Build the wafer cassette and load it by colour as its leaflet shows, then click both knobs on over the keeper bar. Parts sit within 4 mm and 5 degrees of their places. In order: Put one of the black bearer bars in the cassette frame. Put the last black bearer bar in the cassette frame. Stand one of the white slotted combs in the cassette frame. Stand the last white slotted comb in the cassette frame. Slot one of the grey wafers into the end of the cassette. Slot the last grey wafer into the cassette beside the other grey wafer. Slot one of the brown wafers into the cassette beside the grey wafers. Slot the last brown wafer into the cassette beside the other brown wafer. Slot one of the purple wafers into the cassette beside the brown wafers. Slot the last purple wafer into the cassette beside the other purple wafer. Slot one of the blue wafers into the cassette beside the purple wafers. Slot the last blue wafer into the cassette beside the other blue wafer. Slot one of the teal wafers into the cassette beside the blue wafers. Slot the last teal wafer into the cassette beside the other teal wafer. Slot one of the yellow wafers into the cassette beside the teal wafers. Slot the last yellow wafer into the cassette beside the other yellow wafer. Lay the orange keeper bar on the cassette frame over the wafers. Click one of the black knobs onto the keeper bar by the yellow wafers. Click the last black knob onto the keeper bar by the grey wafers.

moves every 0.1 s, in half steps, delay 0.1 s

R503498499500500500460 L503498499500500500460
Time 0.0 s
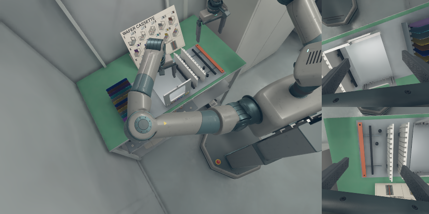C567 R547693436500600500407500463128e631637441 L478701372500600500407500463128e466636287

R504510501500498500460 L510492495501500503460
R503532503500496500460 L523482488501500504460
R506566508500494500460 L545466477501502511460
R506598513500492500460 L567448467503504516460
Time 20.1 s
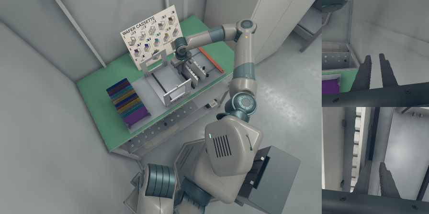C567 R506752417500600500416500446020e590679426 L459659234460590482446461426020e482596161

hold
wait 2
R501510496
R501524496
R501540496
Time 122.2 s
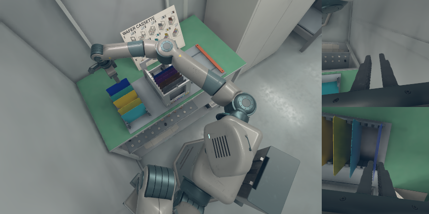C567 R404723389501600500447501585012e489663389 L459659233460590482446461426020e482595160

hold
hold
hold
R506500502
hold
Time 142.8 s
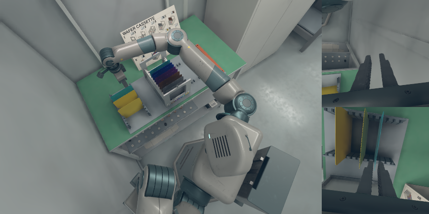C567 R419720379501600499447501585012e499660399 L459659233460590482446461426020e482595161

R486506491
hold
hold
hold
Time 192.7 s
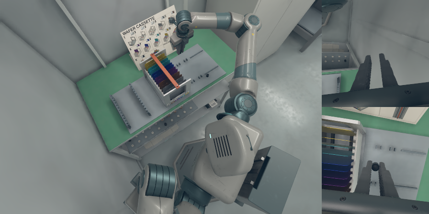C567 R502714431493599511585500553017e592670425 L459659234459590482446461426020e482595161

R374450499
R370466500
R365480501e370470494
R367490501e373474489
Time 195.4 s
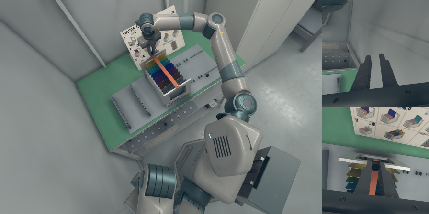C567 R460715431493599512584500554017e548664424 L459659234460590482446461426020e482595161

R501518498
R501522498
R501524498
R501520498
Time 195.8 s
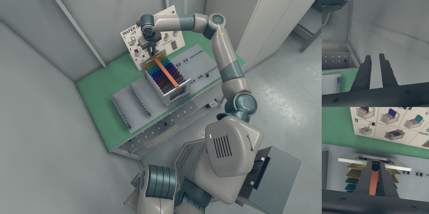C567 R460716431492599513584500554017e549665425 L460659233459590482446461426020e482595161

R501514498
R501508498
R501500498
R501494498
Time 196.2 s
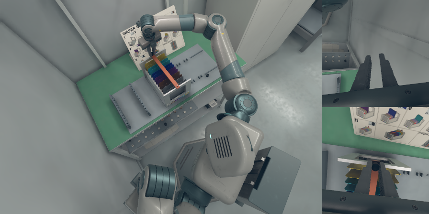C567 R460716431492599513584500554017e549665425 L459659233460590482446461426020e482595161

hold
hold
hold
R501494498500500500513
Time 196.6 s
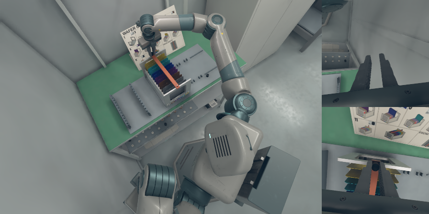C567 R460716431493599512584500554017e549665425 L459659234460590482446461426020e482595161

hold
hold
hold
R503488497
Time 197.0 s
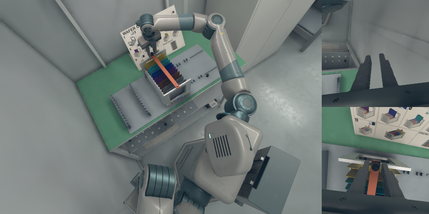C567 R460715431493599512584500554030e548665425 L459659234460590482446461426020e482595161

R504470495
R516444490
R537418483
R568418478497500497503
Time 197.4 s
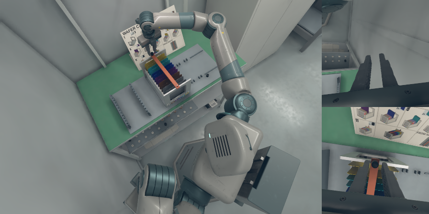C567 R461710430492599512584500554030e549663424 L459659234460590482446461426020e482595161

R598440475495500496500e572478504
R621468476491500495500
R633488478489500494500
R638504477490500493500
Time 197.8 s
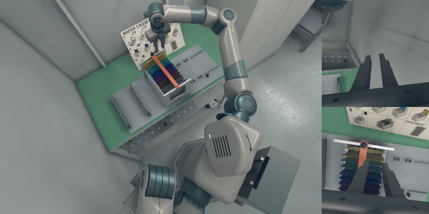C567 R477701427494599509584500554033e560659425 L459659233460590482446461426020e482596161

R636520477492500493500
R628540476494500494500
R619562477493500496500
R610580477
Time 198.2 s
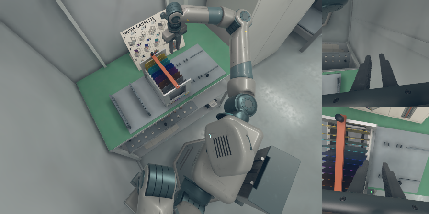C567 R499705424497600505584500554033e579664426 L459659234460590482446461426020e482596161

R605588479
R602592478497500497500
R600592478
R597592479497500497500
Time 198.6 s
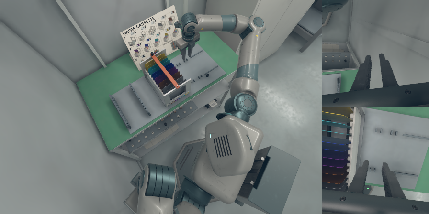C567 R517720421498600503584500554033e598673424 L459659234460590482446461426020e482596161

R597592479
R597592479
R598592477498500499500
R597592479498500499500
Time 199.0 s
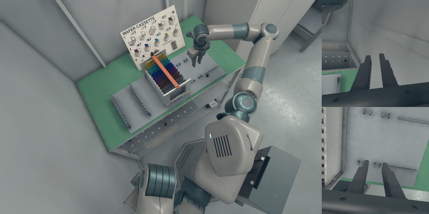C567 R531734418499600502584500554033e615680417 L459659234460590482446461426020e482595161

R597590479e593526440 Le500500500
R588582482499500497500e579524444
R568564484498500499500
R546542488
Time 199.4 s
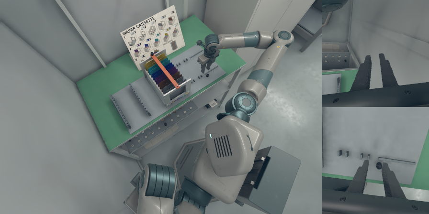C567 R549751415500600501584500554033e632684408 L460659234460590482446461426020e482596161

R524520491
hold
R503500497
hold
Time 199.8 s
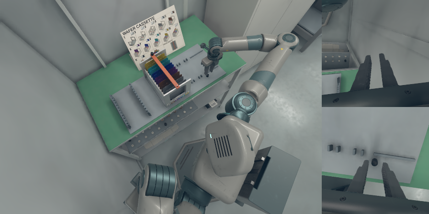C567 R553755414500600500584500554033e637685404 L459659234460590482446461426020e482596161

hold
R501498498500510500500
R499498496500520500500
R499498496501532498500
R500502494501538498500
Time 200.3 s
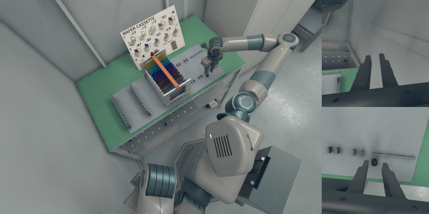C567 R553755414500600500588500548033e637685404 L459659234460590482446461426020e482596161

R500520494500534500500
R500540494500526500500
R501550496
R501548498
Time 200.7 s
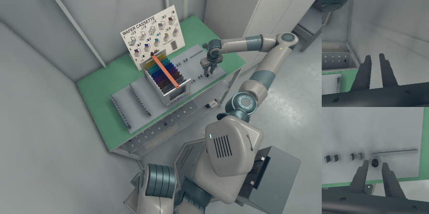C567 R553759414500600500595500531033e637685404 L459659234460590482446461426020e482596161

R501532498500502500500
hold
R501502496
R501498496500500500467
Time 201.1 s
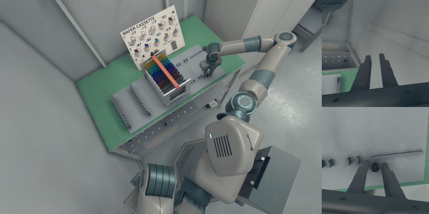C567 R553765414501600500595499530033e636685405 L459659234460590482446461426020e482596161

hold
hold
hold
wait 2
R501480496
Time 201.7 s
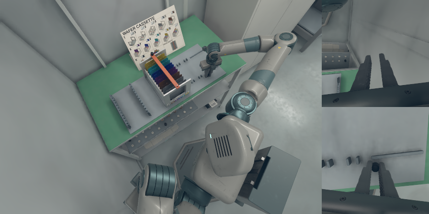C567 R553765414501600500596499530017e636685405 L459659234460590482446461426020e482596161

R499456496
R496422494
R489396490e492504504
R474384477
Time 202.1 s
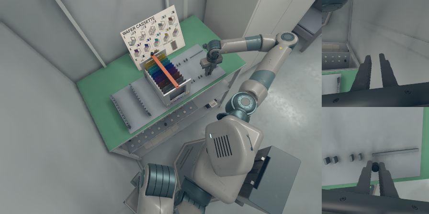C567 R552757414500600500596500530017e636684404 L459659234460590482446461426020e482596161

R459384466
R442392452
R429400441
R422406437
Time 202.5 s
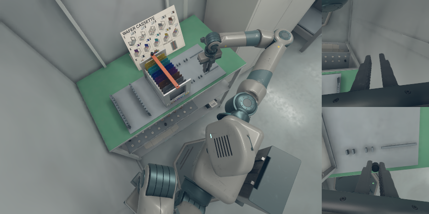C567 R545738408500600500596500530017e631684409 L459659234459590482446461426020e482595161

R420410434
R420410434
R421410432
R421412432e380440541
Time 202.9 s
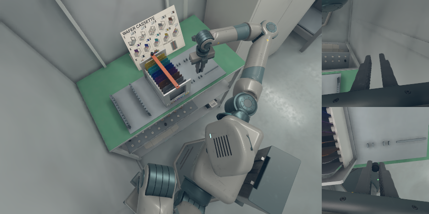C567 R532723397501600500596499530017e613677419 L459659234459590482446461426020e482595161

R417416431e372432532
R412428427e368430525
R408444422
R402464418
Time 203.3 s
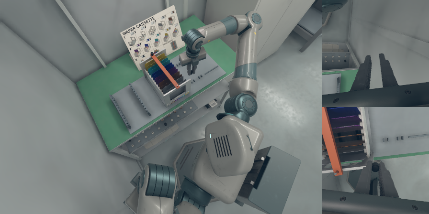C567 R518710386501600500596499530017e591667424 L459659234459590482446461426020e482595161

R402482418
R414498428
R434510445
R460520466
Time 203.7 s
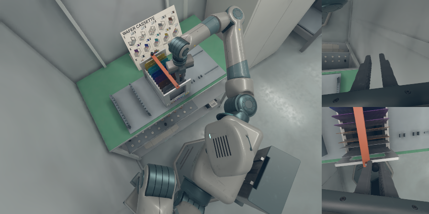C567 R502707373501600500595499530017e568658425 L459659234460590482446461426020e482595161

R483526482
R494520492
hold
R501502498
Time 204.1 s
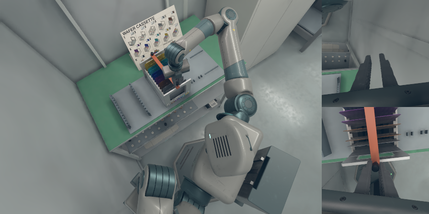C567 R498711370501600500595499530017e561658425 L459659234460590482446461426020e482596161

hold
hold
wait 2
R504500501
hold
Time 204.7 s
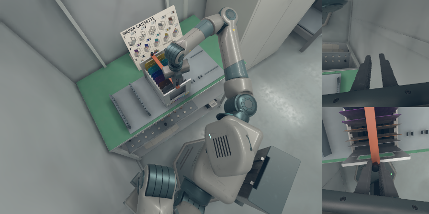C567 R498711370501600500595499530017e560658425 L459659234460590482446461426020e482596161

hold
hold
hold
R501500496e501492498
R502504494501498503500e503494499
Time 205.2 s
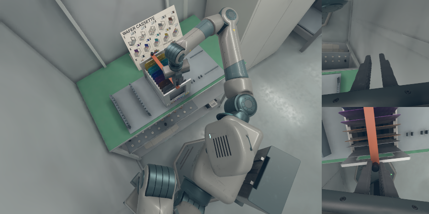C567 R498711370501600500596499530017e561659425 L459659234460590482446461426020e482596161

R502508494
R501510496
R503512499500500500500
R503512499
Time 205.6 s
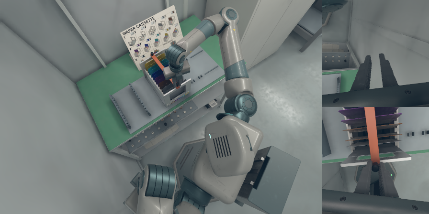C567 R498713370500600500595500530017e561658425 L459659234460590482446461426020e482595161

hold
R501506498
hold
hold
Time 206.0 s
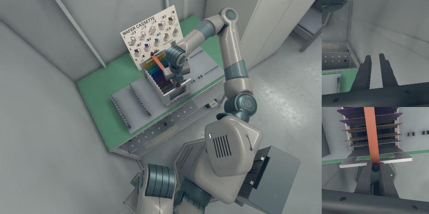C567 R499715370500600500595500530017e561659425 L459659234460590482446461426020e482595161

hold
R501504498
R503508499
R503516499
R501518498
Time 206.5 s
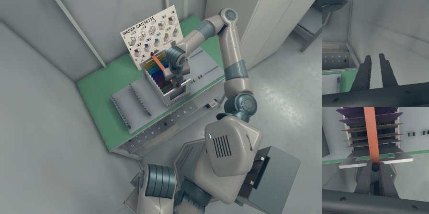C567 R499716370500600500595500530017e561660425 L459659234460590482446461426020e482595161

R501520498
R501522498
R501522498
hold
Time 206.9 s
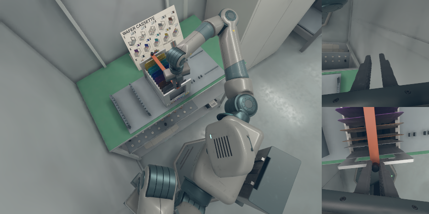C567 R499717370500600501595500530017e561661426 L459659233459590482446461426020e482595161

R501514498
R501506498
R501500498
R501494498
hold
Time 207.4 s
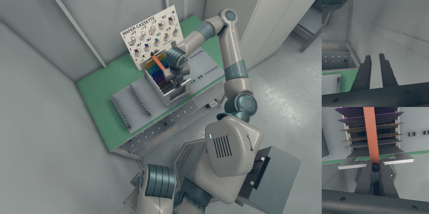C567 R499717370500600500595500530017e561661426 L459659234460590482446461426020e482595161

hold
hold
R501498496
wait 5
R501498498
hold
R501498498500500500513
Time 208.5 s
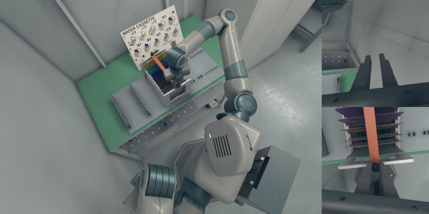C567 R499717370500600500595500530017e561661426 L459659234460590482446461426020e482595161

hold
hold
hold
hold
R503486499
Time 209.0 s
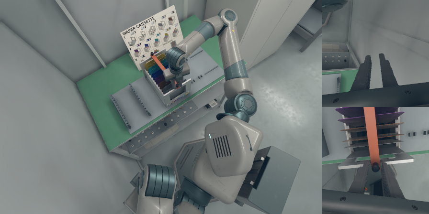C567 R498717370500600500595500530030e561661426 L459659234460590482446461426020e482595161

R503468499
R512442502
R527418507
R553414517
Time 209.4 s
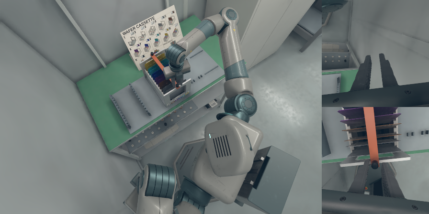C567 R499711370500600500595500530030e562659425 L459659234460590482446461426020e482595161

R581422528
R600436536
R607444541
R596454535
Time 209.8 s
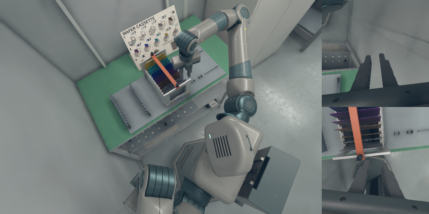C567 R512698375499600500595501530030e574656425 L459659233460590482446461426020e482595161

R576466526
R549478516
hold
hold
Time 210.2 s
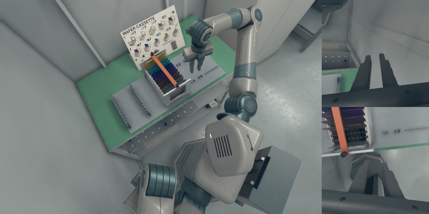C567 R524693380499600500595501530030e588658424 L459659234460590482446461426020e482595161

hold
hold
hold
hold
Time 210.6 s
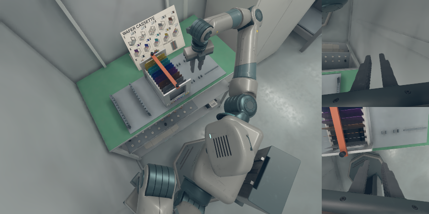C567 R524693381500600500595500530030e589659423 L459659234460590482446461426020e482595161

hold
hold
hold
hold
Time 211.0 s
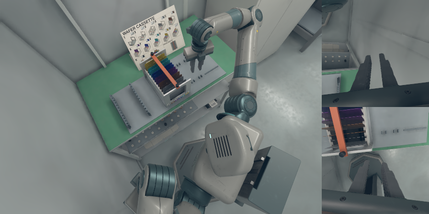C567 R525693380500600500595500530030e589659423 L459659234460590482446461426020e482595161

done
